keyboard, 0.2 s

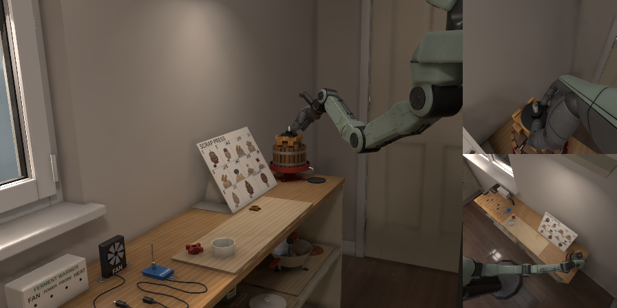R 269 378 2099, -61 79 8, 14 1 99, 22, tips 22 27 129, 22 86 130, 8 52 89, -13 49 79. Camera 1408, -1 22 98, 100 4 0

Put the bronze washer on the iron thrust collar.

> d6 r3 s33 z3
